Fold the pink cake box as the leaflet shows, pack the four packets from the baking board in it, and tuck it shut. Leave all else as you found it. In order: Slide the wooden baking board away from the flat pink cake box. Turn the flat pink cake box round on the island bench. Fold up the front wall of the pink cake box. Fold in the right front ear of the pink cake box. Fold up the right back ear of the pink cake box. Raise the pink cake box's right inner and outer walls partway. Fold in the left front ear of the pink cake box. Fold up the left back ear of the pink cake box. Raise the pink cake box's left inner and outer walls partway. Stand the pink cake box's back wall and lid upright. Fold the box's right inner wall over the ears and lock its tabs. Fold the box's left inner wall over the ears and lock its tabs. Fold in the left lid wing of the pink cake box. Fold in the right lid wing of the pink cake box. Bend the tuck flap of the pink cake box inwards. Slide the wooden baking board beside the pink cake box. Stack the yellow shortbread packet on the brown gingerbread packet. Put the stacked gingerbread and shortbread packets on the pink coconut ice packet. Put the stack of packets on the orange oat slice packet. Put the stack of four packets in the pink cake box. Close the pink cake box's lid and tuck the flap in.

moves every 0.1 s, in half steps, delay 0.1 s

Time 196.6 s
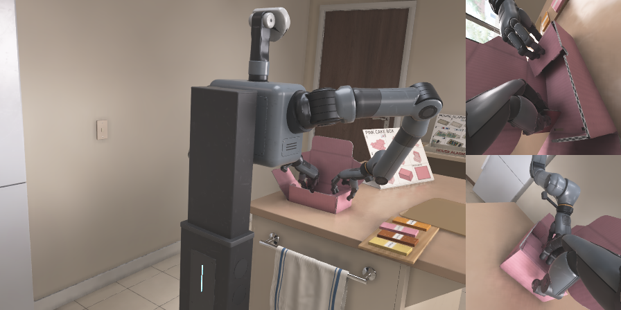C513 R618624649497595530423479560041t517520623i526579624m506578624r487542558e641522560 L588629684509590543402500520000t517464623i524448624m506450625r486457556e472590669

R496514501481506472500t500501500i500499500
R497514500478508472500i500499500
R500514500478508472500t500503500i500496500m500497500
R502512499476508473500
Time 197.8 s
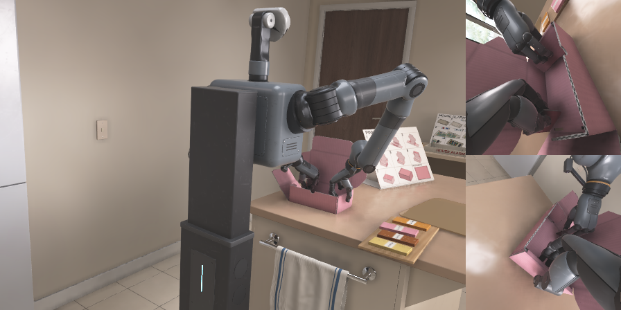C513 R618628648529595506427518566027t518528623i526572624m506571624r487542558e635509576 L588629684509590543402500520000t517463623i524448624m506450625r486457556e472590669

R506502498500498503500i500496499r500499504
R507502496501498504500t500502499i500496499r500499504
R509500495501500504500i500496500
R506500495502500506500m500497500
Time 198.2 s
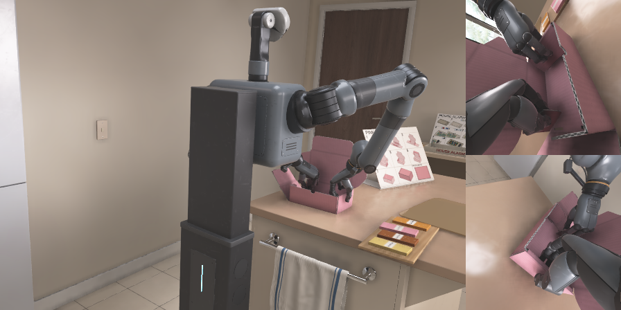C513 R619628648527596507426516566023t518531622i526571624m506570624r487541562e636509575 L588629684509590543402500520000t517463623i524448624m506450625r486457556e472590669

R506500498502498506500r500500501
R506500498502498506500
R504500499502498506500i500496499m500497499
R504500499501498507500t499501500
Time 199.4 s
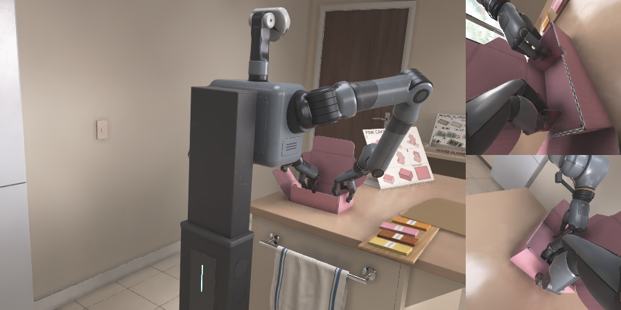C513 R620628647514598511423504564020t517532622i526569624m506568624r487541563e638513571 L588629683509590543402500520000t517463623i524448625m506449625r486457556e472590669

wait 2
R503500500497500497500i500497500
R502500499496500493500
R500500500496502493500
R498500501496502493500t500501500m500497499
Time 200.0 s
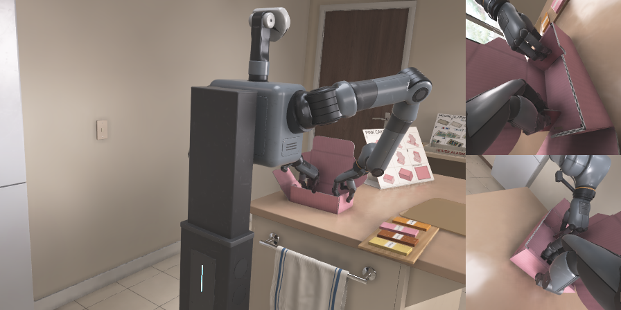C513 R620628647516598509424506564020t517532622i526569625m506568624r487541563e637512572 L588629683509590543402500520000t517463623i524448625m506449625r486457556e472590669

R501500502495502491500i500497499
R501502502495500494500
R503500500498500501500
R503500500501498510500i500497500
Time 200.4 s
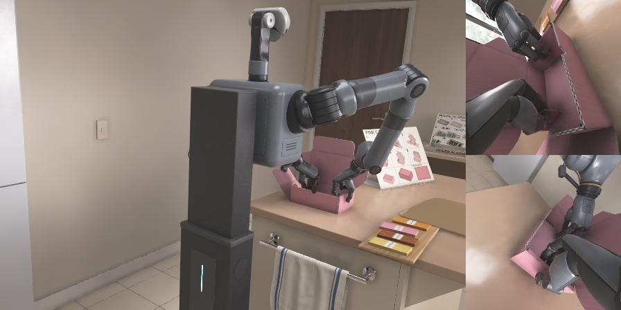C513 R620628647521598506425512565018t517533622i525568624m506567624r487541563e636509575 L588629683509590543402500520000t517463623i524448625m506449625r486457556e472590669

R504500499503498516500t500501500m500497500
R504498499505498515500
R503498500502498509500t500503499i500496499
Rt501504499i500495499m500495499
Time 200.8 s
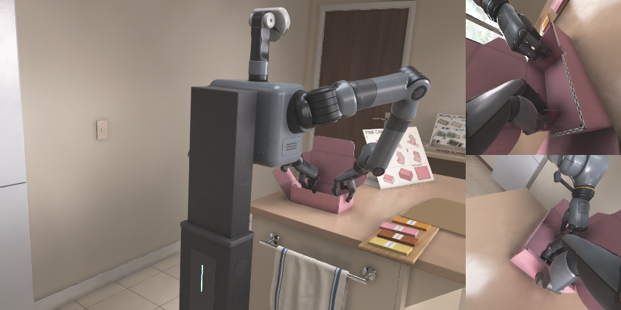C513 R620627647513599508423505564018t517533622i525568625m506567624r487541563e637511573 L588629683509590543402500520000t517463623i524448625m506449625r486457556e472590669

R501500502t501505499i500495499r500500499
Rt501505499i500495499m500495498
Rt501507499i500494499m500494498
Rt500506499i500495499m500496499
R500500503499502493500t500502500i500499500m500499500 Lt502487495m500506497
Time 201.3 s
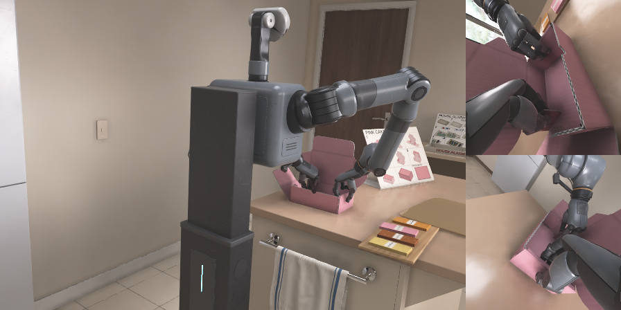C513 R620627647511599508423504564015t517534622i525566625m506566624r487541562e637511574 L588629683509590543402500520000t517463623i524448625m506449625r486457556e472590669

R497502503497504487500t500499500i500501500m500501500
R494502502497502484500
R494504505497502484500
R494504505497502484500
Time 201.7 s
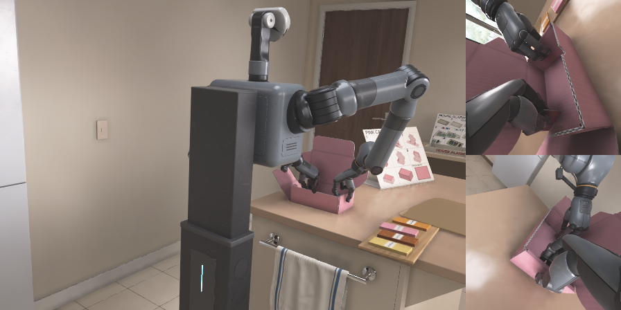C513 R619627648521598506425512565019t517532623i525568625m506567624r487541562e636509576 L588629683509590543402500520000t517463623i524448625m506449625r486457556e472590669

R495504504497502484500t501504499i500497499m500497499r500499504
R496504501501500492500t502519494i499490497m500491497r500500502
R500504500506500498500t504533486i499483495m500485494r500501499
R502504499507498499500t505537482i499483494m500484493r500500497
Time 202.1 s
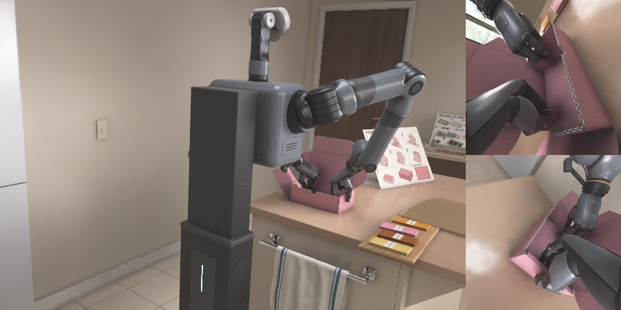C513 R619628648529596506427518566016t516532623i525565624m506565624r487540565e636509575 L588629684509590543402500520000t517463623i524448625m506449625r486457556e472590669

R503504497508498501500r500500497
R503504497508498501500i499484495m500483493r500500497
R502504499507498502500t506532484
R501502502505498506500i499486495m500485493r500500497
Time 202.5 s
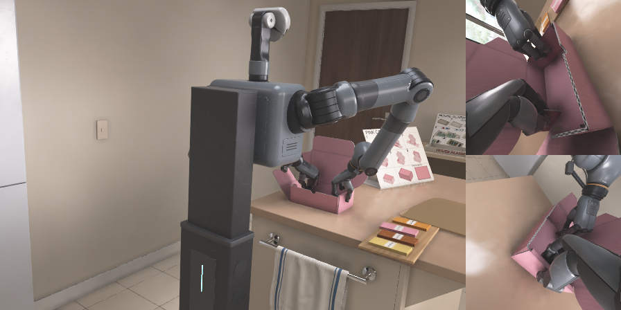C513 R620628647529595511426514566004t516540620i525560623m506561623r487541561e638513570 L588629684509590543402500520000t517463623i524448625m506450624r486457556e472590669

R503500503505498512500r500501497
R504500502503496513500
R504500502503496513500t505528486m500486493
R503500503502498509500
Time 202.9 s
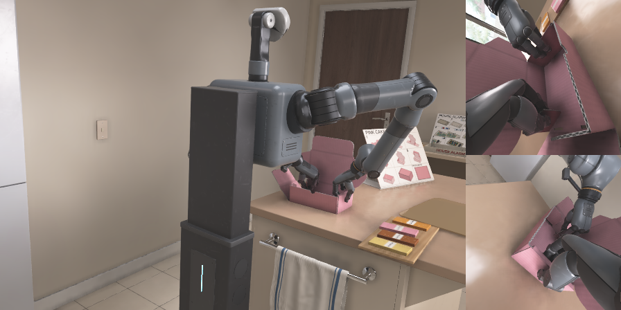C513 R620628647521597516424506564003t516541620i525560623m506561623r487542557e640516566 L588629684509590543402500520000t517463623i524448625m506450624r486457556e472590669

hold
hold
R501500504496500511500t505525488i499487495m500487494r500501499
R504500505494500524500t504518492i499490497m500490496
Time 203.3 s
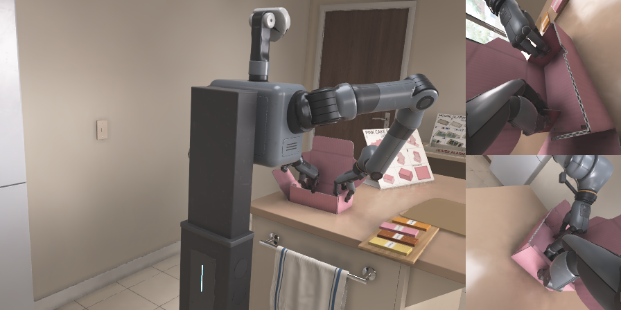C513 R620628647517597516423503564003t516541621i525560623m506561623r487542557e640516567 L588629684509590543402500520000t517463623i524448625m506450624r486457556e472590669

R505498503495498528500t503514495i499492498m500492497
R505498503494498527500t503511496i500494498m500494497e501516510
R505500503494498527500t502509497i500495498
R505502503494498527500t502508497m500495497e502528506
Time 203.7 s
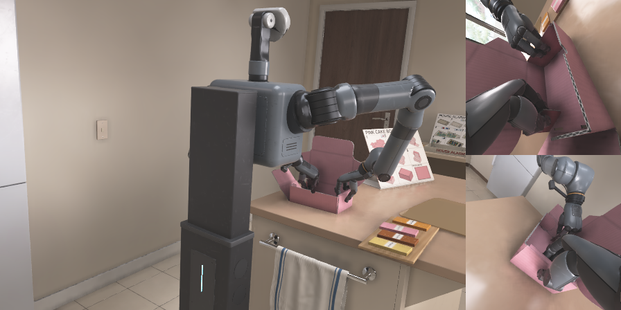C513 R620628647500599513423492563004t517540621i525561624m506561624r486543556e639518569 L588629684509590543402500520000t517463623i524448625m506450624r486457556e472590669

R503506503496500517500t502507498i500496499m500495498
R501514502t502506498i500497499m500496499e503522497
R500520500e503522495
R500524500t501506498e503524495
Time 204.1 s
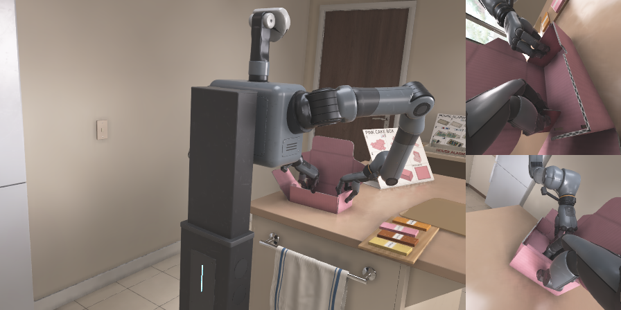C513 R620628647488599510424484563005t517539621i525561624m506561623r486543556e640523569 L588629684509590543402500520000t517463623i524448625m506450624r486457556e472590669

R500530500m500497499e501524502
R502536499i500498499e501528502
R502536499m500498499
hold
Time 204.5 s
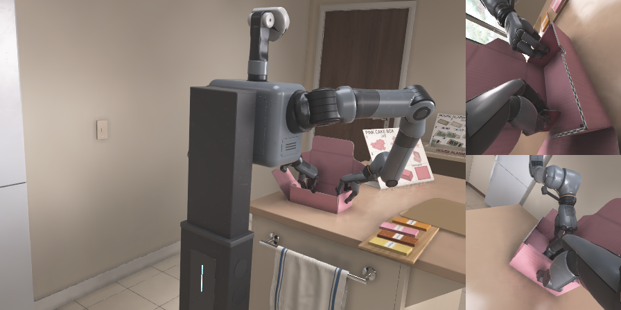C513 R620629648488599512423483562006t517538621i525560623m506560623r486543556e641526567 L588629684509590543402500520000t516463623i524448625m506449625r486457556e472590669

hold
hold
L503510500t502490497i500505498m500505498
Lt501497499i500502499m500502499
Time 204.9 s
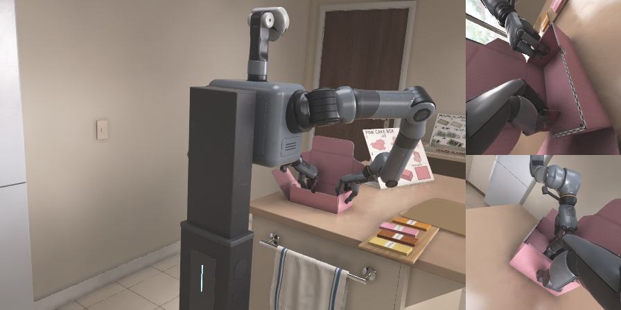C513 R620629648489599513423483562006t517538622i525560623m506560623r486543556e641526567 L588629684509590543402500520000t516463623i524448625m506449625r486457556e472590669

L503508500t500501500i500499500m500499500
L501508502t500501500i500498500
L501506502t500501500i500498500m500498500
L503498503t500499500i500499500m500500499
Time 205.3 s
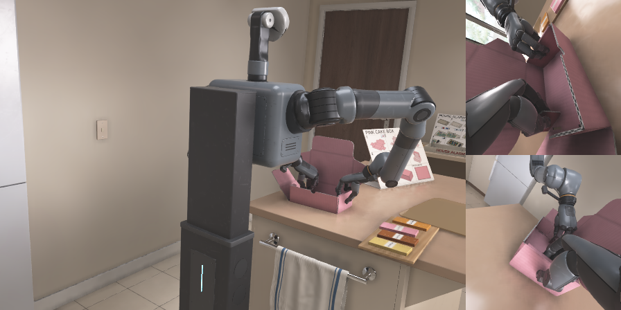C513 R620629648489599513423483562006t517538622i525560623m506560623r486543556e641526567 L587629683508590543402500520002t516466623i524446625m506448625r486457556e472590668

Rt501507498 L500468506t501502500i500497500m500497500
L495436510t501509500i501489500m500488500r500501504
L486422515494498500500t501517500i502484500m500482500r500503506
L475424519490498501500t500503500i500497500m500496500r500503507
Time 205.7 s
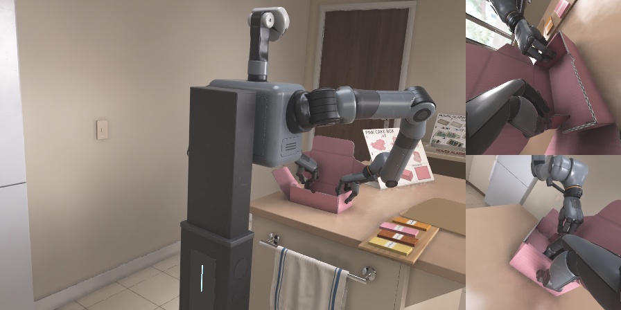C513 R620629648489599513423483562006t518538622i525560623m506560623r486543556e641526567 L585617684509590542402500519020t517474623i525436625m506437625r487459560e470587672

L460434524489496502500t500503500i500497500m500497500r500501505
L447446530486494502500t500505500i501495500m500495500r500500504
L434460536482494500500t500513500i501487500m500486500r500500503
L423472540482494500500t500515500i501485500m500484500r500500502
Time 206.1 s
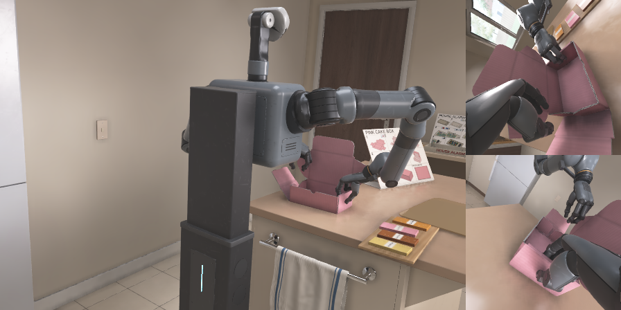C513 R620629648489599513423483562006t518538622i525560623m506560623r486543556e641526567 L573604689508594533401503516035t517481623i526429625m506429625r487460566e460580675

L418482542480494499500t500509500
L416488547482492497500t500503500e417464474
L414498548486492496500t500499500i500498500e416468461
L419512547491494492500e423472451
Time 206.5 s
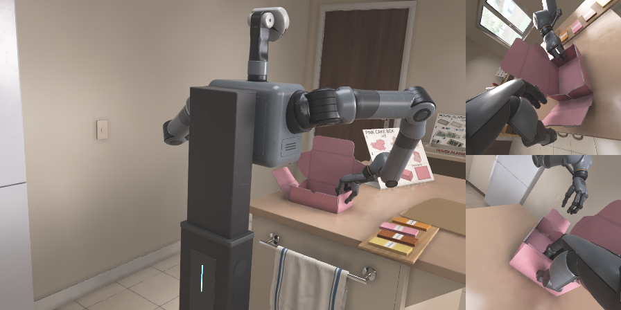C513 R620629648489599513423483562006t518538622i525560623m506560623r486543556e641526567 L556600695509597523401507511054t517489623i527419625m506418625r487460566e446574672

L435538541494496487500e436488442
L452562531495498485500e456506440
L476574518498500486500e475518450
L495570507499500487500
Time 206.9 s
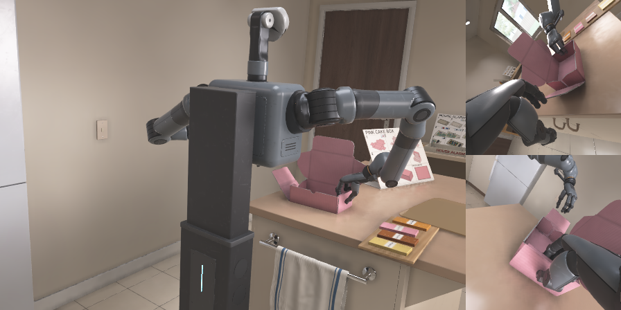C513 R620629648489599513423483562006t518538622i525560623m506560623r486543556e641526567 L542611702520596519402519509053t517488623i527419625m506418625r487460566e431572657

L504546505
hold
hold
hold
hold
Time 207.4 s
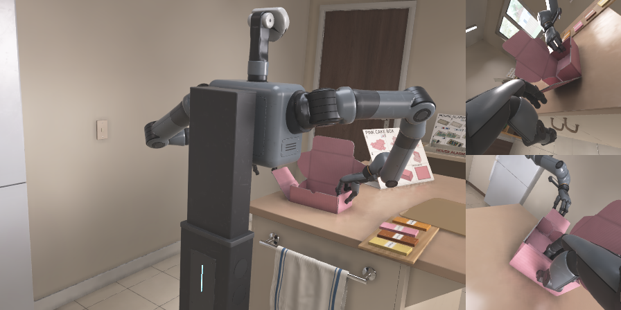C513 R620629648489599513423483562006t518538622i525560623m506560623r486543556e641526567 L542616702523595519403522509053t517488623i527419625m506418625r487460566e431574655

hold
L505504503
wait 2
L505502506
hold
L508504503499502498500
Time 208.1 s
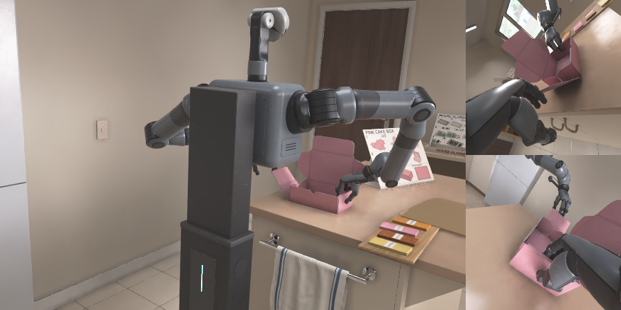C513 R620629648489599513423483562006t518538622i525560623m506560623r486543556e641526567 L542616702523595519403522509053t517488623i527419625m506418625r487460566e431574655

L529504496499510490500
L550504488499518480500
L558500484496522477500
L555498484494524478500
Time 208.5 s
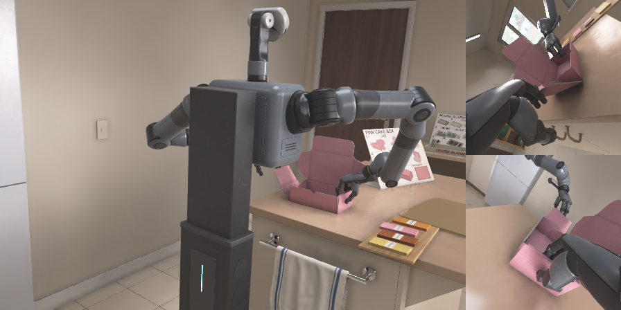C513 R620629648489599513423483562006t518538622i525560623m506560623r486543556e641526567 L549616699534593516407531518053t517488623i527419625m506418625r487460566e434576658

L551496482496528480500
L547494483496530483500
L539496487493530482500
L534500494491530481500
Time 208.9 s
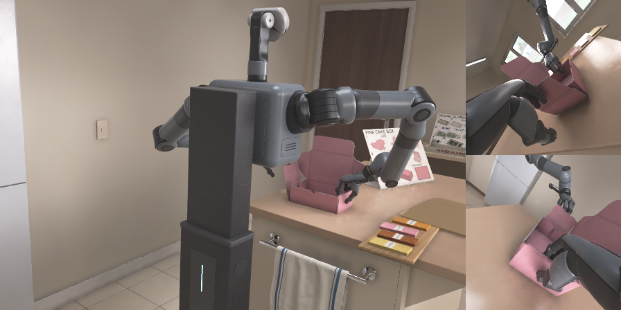C513 R620629648489599513423483562006t518538622i525560623m506560623r486543556e641526567 L559614695548588506416543533053t517488623i527418625m506418625r487460566e439578661

L530502498491530481500
L530502498491530481500
L530506495489528481500
L530508495487528482500
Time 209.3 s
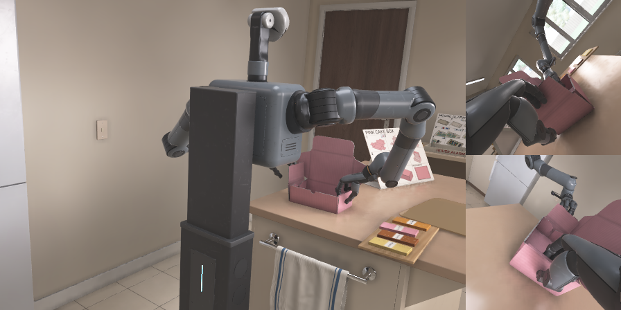C513 R620629648489599513423483562006t518538622i525560623m506560623r486543556e641526567 L565614692560580489433557547053t517488623i527418625m506418625r487460566e449585663

L530510495487528482500
L530510495487524482500m500499500
L533516490490516488500
L535520485495508494500t500501500i500498500
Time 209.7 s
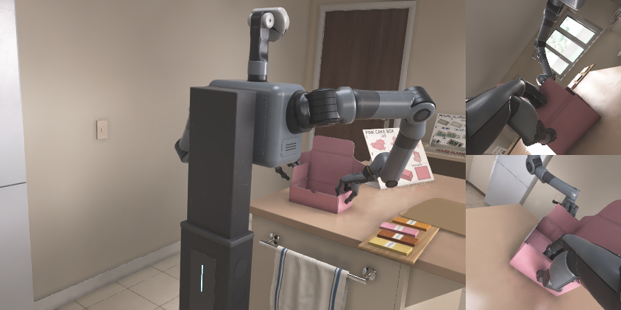C513 R620629648489599513423483562006t518538622i525560623m506560623r486543556e641526567 L572615689567567468454571553053t517488623i527419625m506418625r487460566e464590666

L534524481
L532524482t500499500i500499500
L529522485505496509500i500499500m500502500
L524520487510494515500t500497500i500503500m500503500
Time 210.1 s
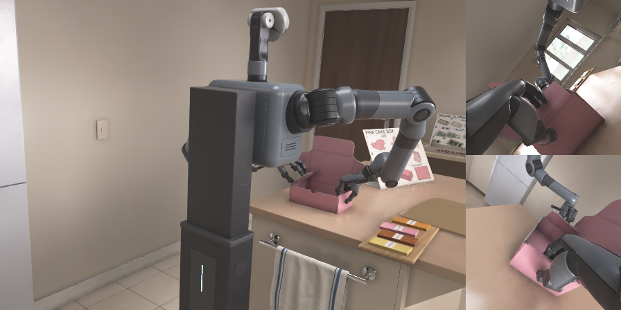C513 R620629648489599513423483562006t518538622i525560623m506560623r486543556e641526567 L577618684567565465457573553054t517489623i527419625m506417625r487460566e468592665

L518516493517494522500i500501500m500501500
L513514497521494527500t500494500i500504500m500502500r500500498e480476523
L510512499522492528500t500493500i500504500m500503500r500500497
L510510499522492528500t500495500i500503500m500502500r500500497
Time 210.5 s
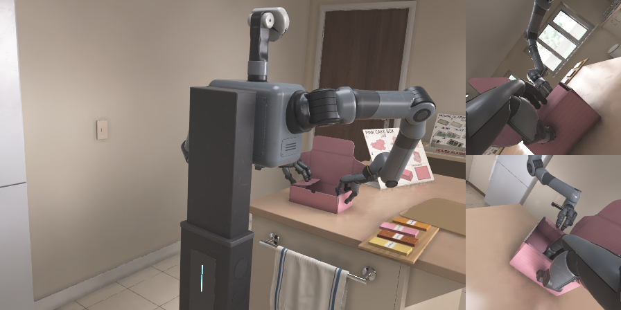C513 R620629648489599513423483562006t518538622i525560623m506560623r486543556e641526567 L580621682558578476445559559049t517485623i527420625m506419625r487460566e466590667

L510510499522492528500t500496500i500503500m500502500r500500497
L508510501524492527500t501495499i500505499m500503499r500500497
L508512501522492526500t501495499r500500497
L508512501522492526500i500505500m500503500r500500497
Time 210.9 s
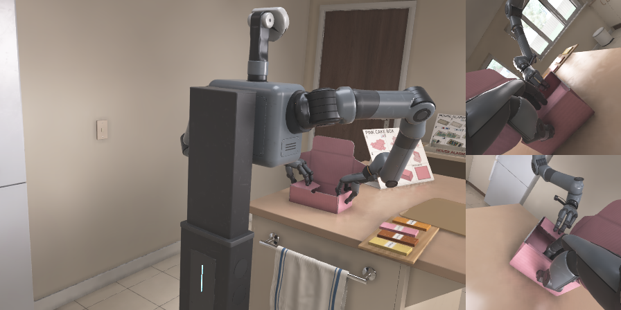C513 R620629648489599513423483562006t518538622i525560623m506560623r486543556e641526567 L581623682539592496430533563040t517480623i526423624m506423624r487460561e464583674

L506512500524492527500t501496500m500502500r500499498
L504514502524492527500m500502500
L505514503524492527500t500496500i500503500m500502500r500499499
L504516505524492527500t500496500i500504500m500503500r500499499
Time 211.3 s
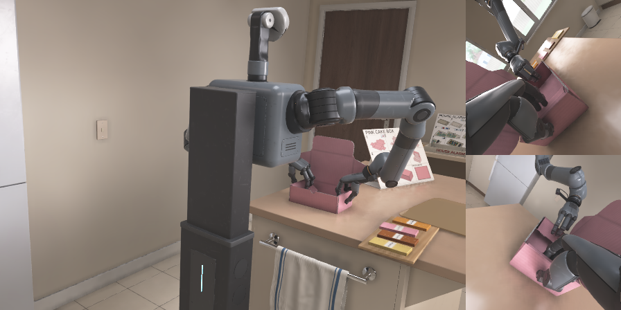C513 R620629648489599513423483562006t518538622i525560623m506560623r486543556e641526567 L580625681520597514422507562034t517477623i526426624m506426624r487459559e468581678

L504514505524492527500
R502532496 L504514507519492525500t500496500i500504500m500503500
L504510507512494516500i500503500
Lt500496499i500503500m500503500
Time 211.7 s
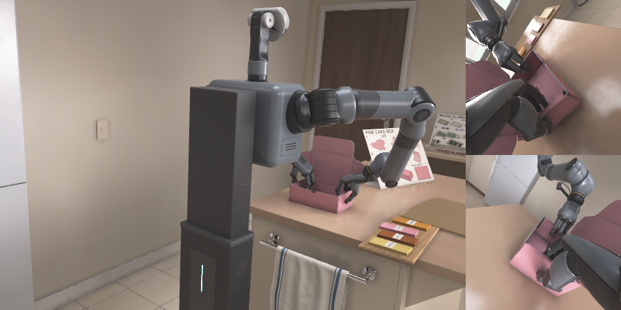C513 R620629648489599513423483562006t518538622i525560623m506561623r486543556e641526567 L580627682501596529419483557027t517473623i526430624m506429624r487458558e474580680

Li500503500m500503500
Lt500497499i500504499
Lt501497500
Lt501498500i500503500
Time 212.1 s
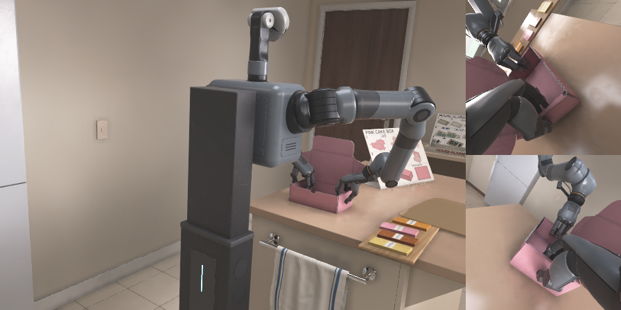C513 R620629648489599513423483562006t518538622i525560623m506561623r486543556e641526567 L580627682499595530419482556023t517472623i525432624m506432624r487458558e474580680

Lt501495499i500504499m500502499r500500501
L501504507497502500500t501493498i500505499m500503499r500501502
L499504508496502498500t501492498i500506499m500504499r500501503
L499504508496500498500t501492498i499506499
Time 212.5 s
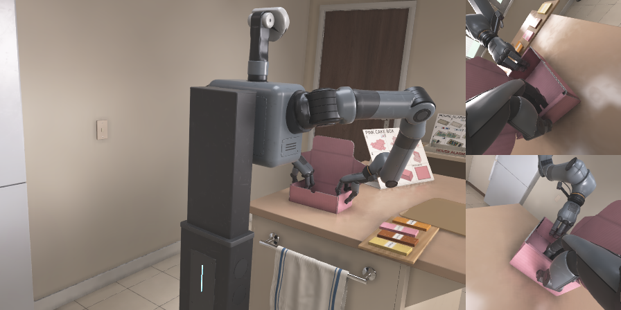C513 R620629648489599513423483562006t518538622i525560623m506561623r486543556e641526567 L579627683500596529420483557019t517469622i525432624m506433624r487459560e474580680

L499502508495500497500i499507499m500504499r500500501
L499502508t501492498i499508498m500505498
L499504508496502498500t501492498m500506498
L501504507493502498500t501491498i499509498
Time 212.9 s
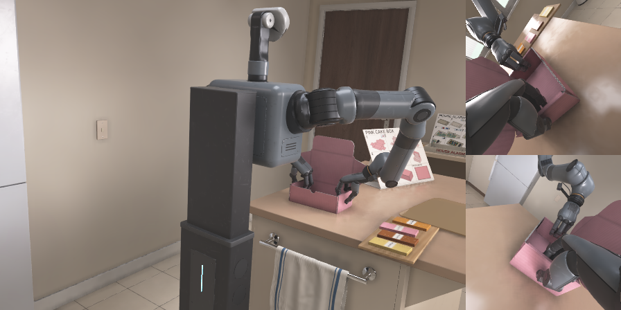C513 R620629648489599513423483562006t518538622i525560623m506561623r486543556e641526567 L579627683503597526420487558016t517467622i525433624m506434624r487459561e472580679

L501502507492502497500t501490498i499510498m500507498
L501502507493502498500t501489497i499510497
L502504506493500498500t501488496i499512496m500509497
L502504506493500498500t501487496
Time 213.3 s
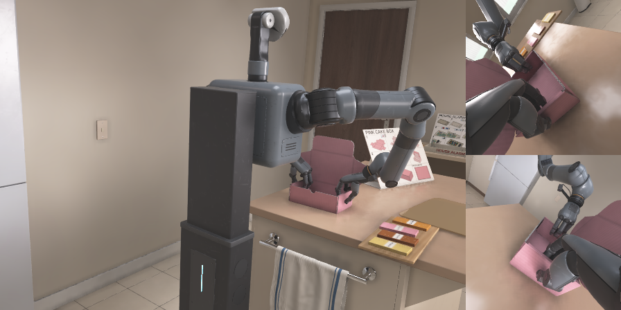C513 R620629648489599513423483562006t518538622i525560623m506561623r486543556e641526567 L579627683505598521420492559014t517466622i525435624m506435624r487459561e471580679

L501502507493502498500t501486496i499512497m500509497r500500499
L501502507492502497500t502484495i499512497m500510497
Lt502484494i499513496m500511496
Ri500498500 Lt502482493i499515495m500512495
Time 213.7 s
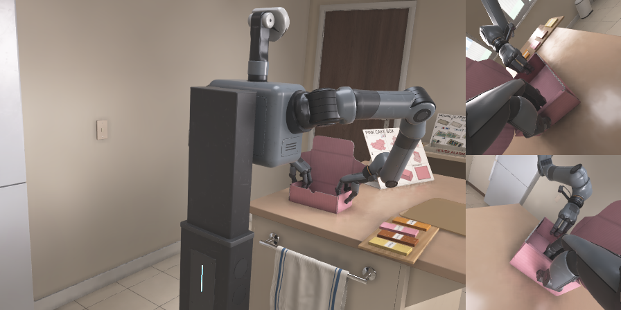C513 R620629648489599513423483562006t518538622i525560623m506561623r486543556e641526567 L579627683508598516420497560013t517465622i525435625m506436624r487459560e470580679

hold
Lt502481493i499516495m500513495r500499499
Lt502480492m500513494
Lt502479492i499517495m500514494
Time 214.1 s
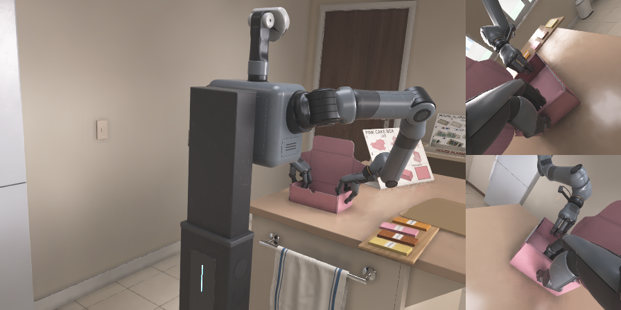C513 R620629648489599513423483562006t518538621i525560624m506561623r486543556e641526567 L579627683508598516420497560013t517465622i525435625m506436624r487458559e470580679

Lt503478491i499517494
L504504505501500504500t503477491m500514494r500500499
L504504505505498506500t503476490i499518494
L503504503507498508500t503475489m500515493
